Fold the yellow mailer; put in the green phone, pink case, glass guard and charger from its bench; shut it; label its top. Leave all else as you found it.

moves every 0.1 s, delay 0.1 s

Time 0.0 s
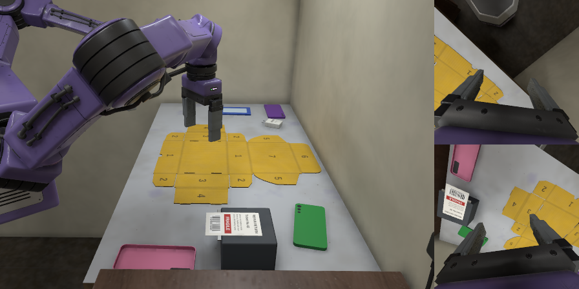C526 R490582446500600500442500581094e467523365 L424597533500600500442500581094e342524543

hold
R500498500 L500498500
R500492500e500492500 L500492500e500492500
R500483500e500483500 L500483500e500483500
R500474500e500475500 L500474500e500475500
R500467500e499470500 L500467500e499470499
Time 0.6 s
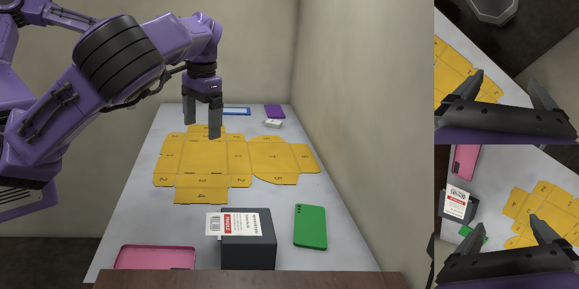C526 R490580446500600500442500581094e467521365 L424595533500600500442500581094e342522543

R500466500e499469500 L500466500e499469499
R500467500e499469500 L500467500e499469499
R500469500e499470500 L500469500e500470499
R500471500e500471500 L500471500e500471500
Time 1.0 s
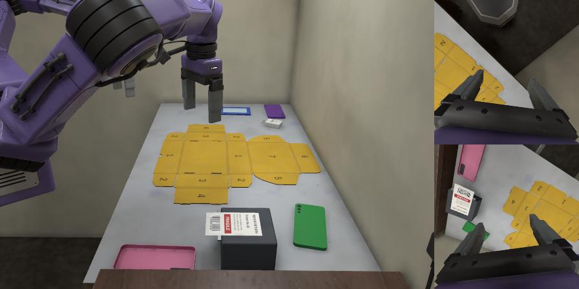C526 R490570446500600500442500581094e467512365 L424584533500600500442500581094e342513543

R500471500e500471500 L500472500e500471500
R499472500e500471500 L500472500e500471500
R499473500e500472500 L500473500e500472500
R500478500e502474499 L500478500e501474502
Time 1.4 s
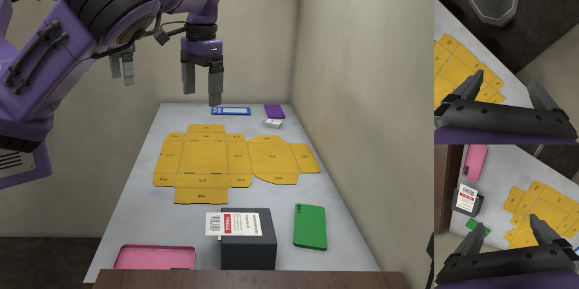C526 R490560446500600500442500581094e467502366 L424575533500600500442500581094e342503543

R500486499e502482499 L500485500e501482502
hold
hold
L500499500
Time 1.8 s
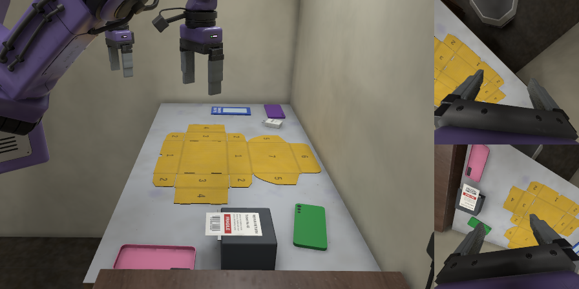C526 R490555446500600500442500581094e467496365 L424569533500600500442500581094e342497543

hold
hold
B500500502
B500500511
B500500525
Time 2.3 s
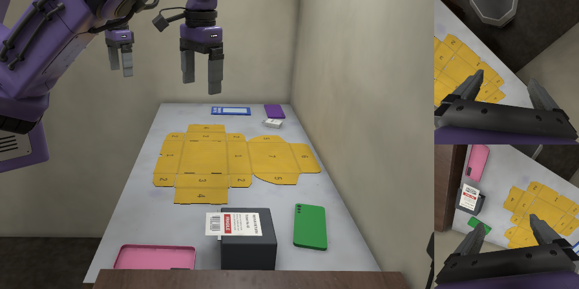C526 R490555447500600500441500581094e468496366 L423569534500600500441500581094e341497543

R499499502 L499500501 B500500540
L498500502 B500500553
B500500562
R499499502 L498500501 B500500569
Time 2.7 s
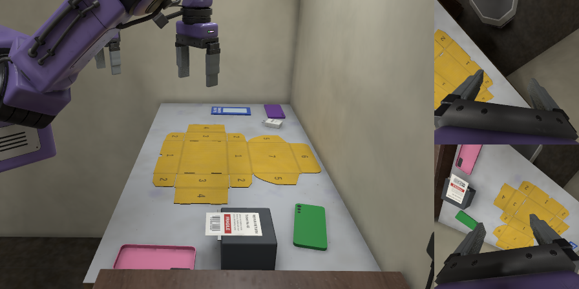C526 R486555463500600500432500573094e473496377 L409569540500600500431500573094e330497540

B500500572
L499499499 B500500573
B500500569
B500500563
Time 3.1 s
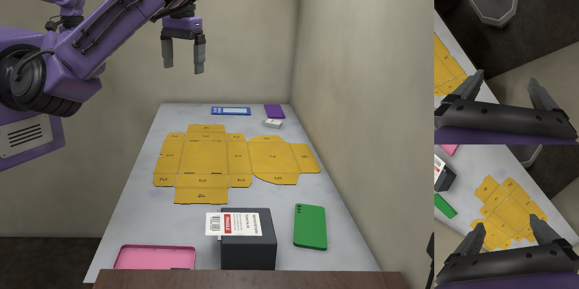C526 R475555488500600500417500556094e481495402 L383569547500600500417500556094e306497530

R500500499 B500500555
B500500544
B500500530
L502500499 B500500515
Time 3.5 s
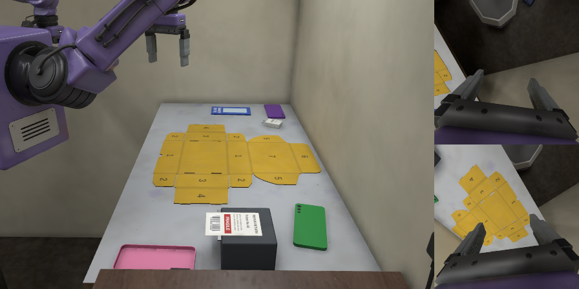C526 R464555505500600500410500543094e484495422 L364569548500600500410500543094e289497518

R502500498 L503500500 B504500504
B513500499
L502500501 B527500499
R502502504 B540500499
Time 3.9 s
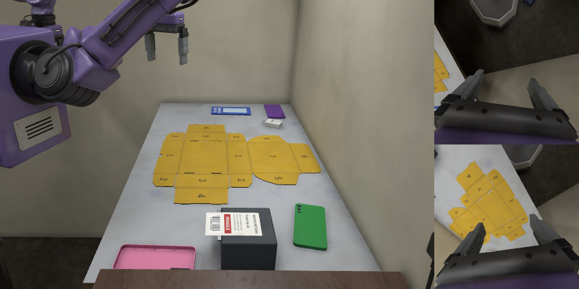C526 R464554508500600501409500542094e485496426 L364569550500600500409500542094e288497518

B550500500
B557500500
B561500500
B562500500
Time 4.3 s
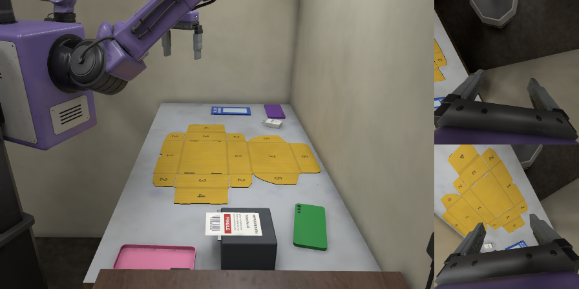C526 R474555530500600500409500542094e493496445 L373569572500600500409500542094e296496537

B560500500
B556500500
B548500500
B537500500
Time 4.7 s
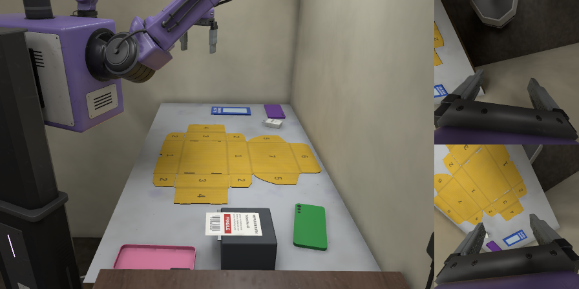C526 R485555553500600500409500542094e504496469 L384569595500600500409500542094e307496560

B524500500
B511500500
B503500497
B501500490
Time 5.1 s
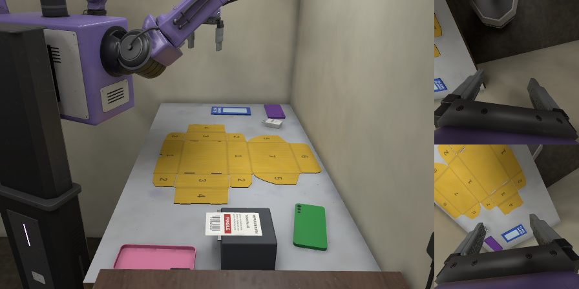C526 R489555561500600500409500542094e509496479 L388569603500600500409500542094e312496571

B502500480
R502501501 L502501502 B503500471
B504500463
L502500500 B505500456
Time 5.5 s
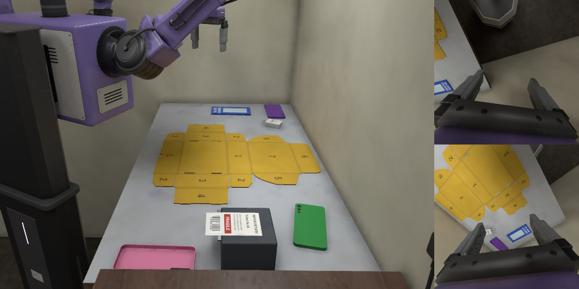C526 R494555555500600500412500548094e509496474 L396569604500600500412500547094e317496576

B506500449
R500499498 B507500442
L501500500 B508500435
B509499430
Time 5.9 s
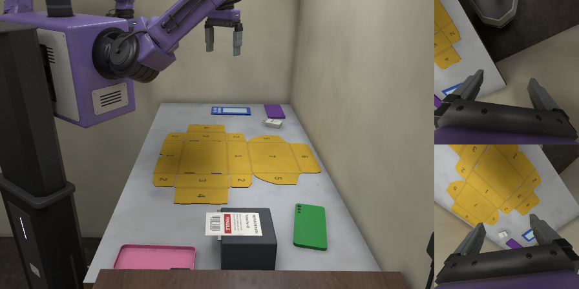C526 R506554539500600500421500561094e508496458 L417569603500600500421500561094e334496588

B509499426
B509499423
L500499499 B509499421
B510499419
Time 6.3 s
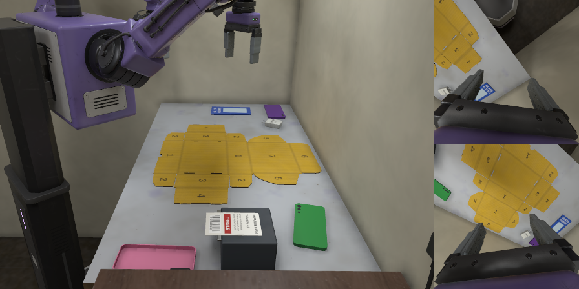C526 R518555515500600500437500577094e502496436 L447569598500600500437500577094e361496601

R500500499 B510499418
B510499418
B510499419
B510499421
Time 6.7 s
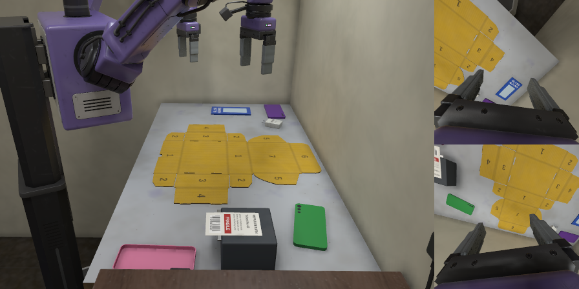C526 R525555486500600500458500591094e490496413 L476569584500600500458500591094e394496608

B509499424
B508499429
B508499434
B508499439
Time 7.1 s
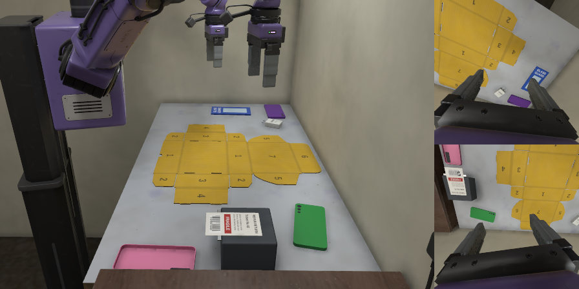C526 R525555459500600500479500598094e473496395 L499569565500600500479500598094e425496607

R500500501 B507499445
B505499452
L499500501 B504500459
R499499501 B504500467
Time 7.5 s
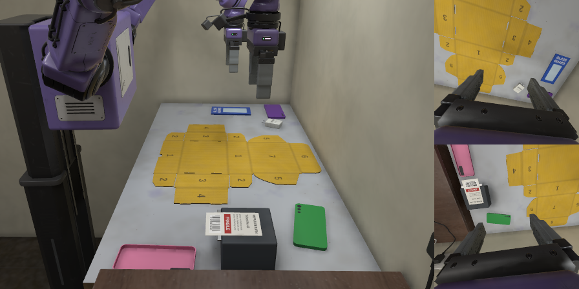C526 R521555440500600500495500600094e459496385 L513569549500600500495500600094e447496602

B503500475
B502500484
R501500502 L499500502 B501500492
hold
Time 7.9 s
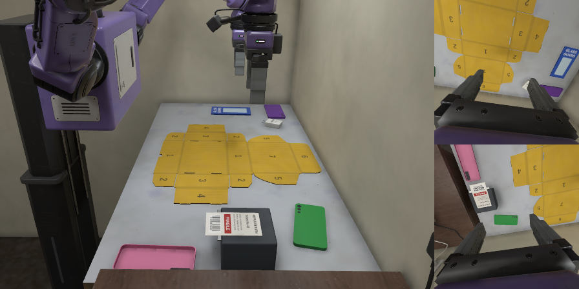C526 R519555432500600500502500600094e452496381 L517569542500600500502500600094e457496598

hold
hold
hold
hold
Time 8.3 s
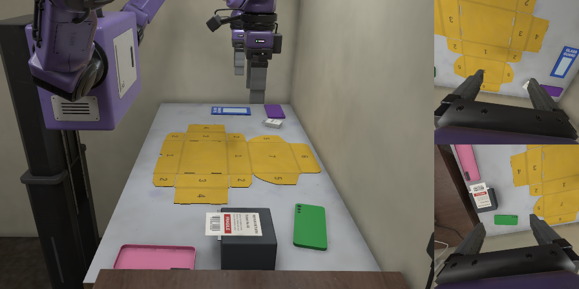C526 R518555433500600500502500600094e452496381 L517569542500600500502500600094e458496598

B498500500
B488500500
B473500500
B458500499
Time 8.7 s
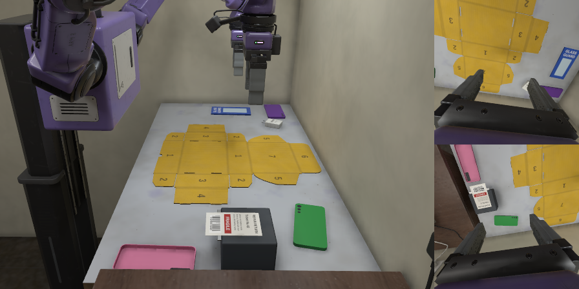C526 R515556433499600500502500600094e447496382 L513570542499600500501500600094e452496599

B448500499
B444500499
B447500499
B454500499
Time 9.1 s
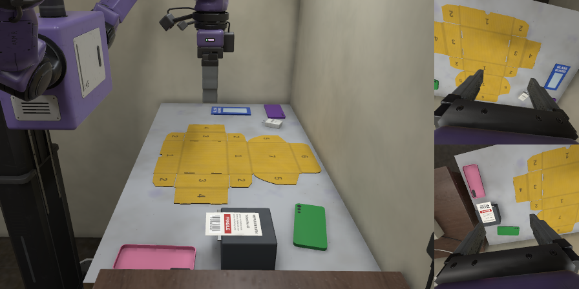C526 R492554433500600500502500600094e430496382 L490569543500600500502500600094e435496599

B466500500
B481500500
hold
hold
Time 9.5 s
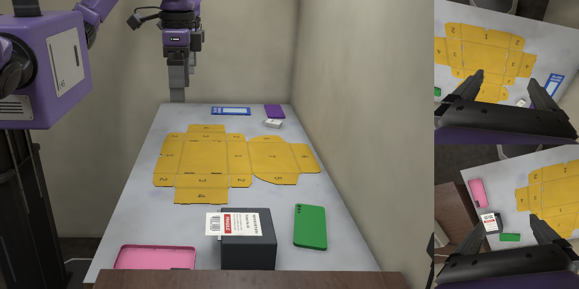C526 R479554433501600500502500600094e414496382 L478569543500600500502500600094e419496599

hold
hold
hold
hold
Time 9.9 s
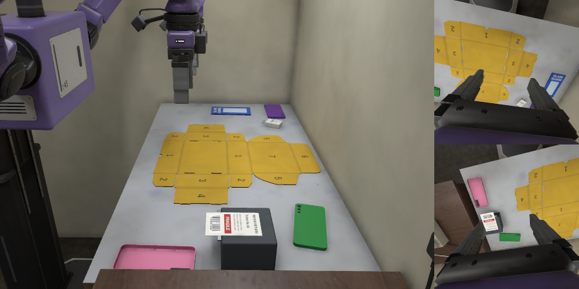C526 R481555433500600500502500600094e414496382 L480569543500600500502500600094e420496599

hold
hold
hold
R502501501
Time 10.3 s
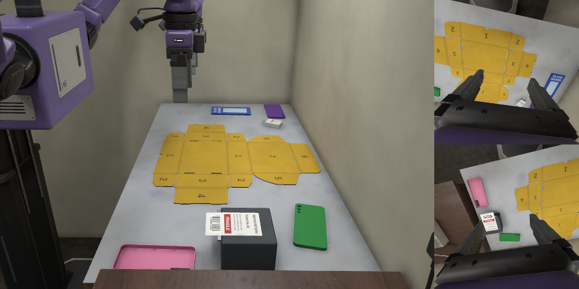C526 R481555433500600500502500600094e414496382 L479569543500600500502500600094e419496599

R507503503499500499500
R517508507e516503509
R528515511498500499500e527506514
R539522517498500498500e537511520
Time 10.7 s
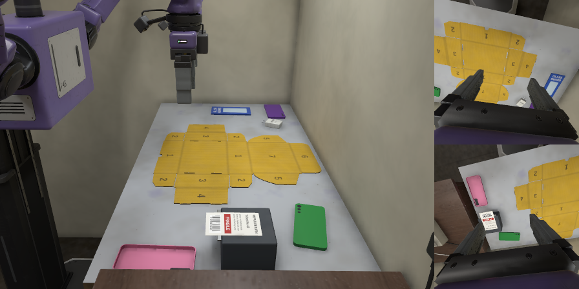C526 R485557435501600499502501600094e419496384 L479569543500600500502500600094e419496599

R546531524498500498500e544516526
R549539532e550524531
R550548540500499498500e553533534
R548557547501498498500e553541537
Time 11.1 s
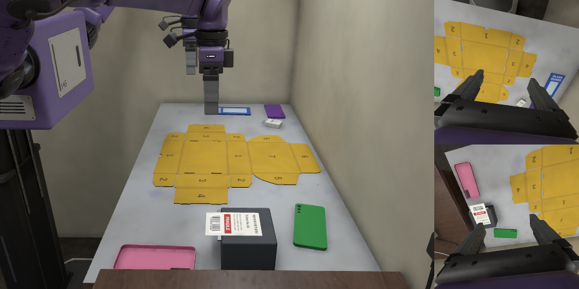C526 R498566442502600497502503600094e429500391 L479569543500600500502500600094e419496599

R543564552503498498500e550549538
R535568554505499499500e544554537
R527568553506499500500e536554536
R518565550506500501500e528553533
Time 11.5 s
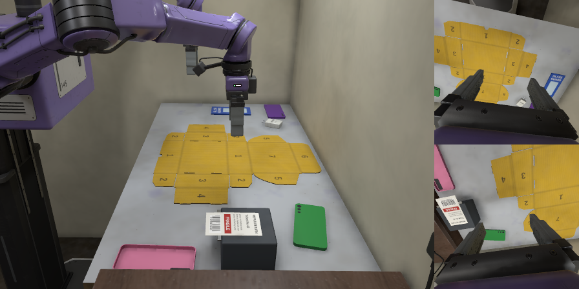C526 R512585457502600499500501600094e446514402 L479569543500600500502500600094e419496599

R511558544506500501500e521548528
R506548535505501501500e514539522
R503534525504501501500e509529516
R501521515
